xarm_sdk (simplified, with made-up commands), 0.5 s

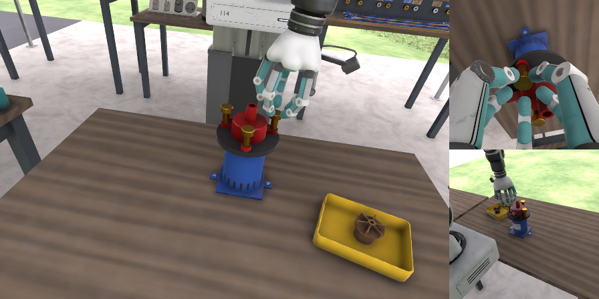R 522 138 207, 3 -10 -99, 37 -92 11, 31, tips 0 -23 146, 22 -7 146, 14 19 147, -13 19 146, -23 -7 147. Base. Camera 1047 107 475, -79 -11 -60, -19 98 7
arm.set_servo_cartesian([522.0, 137.6, 206.5, 173.7, 0.4, 21.8])
arm.set_gripper_position(168)
arm.move_thumb(0.0, -23.4, 146.1)
arm.move_index(22.0, -7.2, 146.3)
arm.move_middle(14.5, 19.4, 147.1)
arm.move_ring(-13.1, 19.1, 146.2)
arm.move_little(-22.6, -7.4, 146.8)
base.move(0.0, 0.0, 0.0)

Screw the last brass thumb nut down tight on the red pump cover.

arm.set_servo_cartesian([522.1, 137.4, 206.6, 177.1, 5.7, 81.8])
arm.set_gripper_position(170)
arm.move_thumb(0.0, -22.8, 146.2)
arm.move_index(22.8, -7.1, 146.3)
arm.move_middle(14.5, 19.6, 147.1)
arm.move_ring(-13.7, 19.6, 146.3)
arm.move_little(-22.6, -7.6, 146.9)
base.move(0.0, -0.1, 0.0)
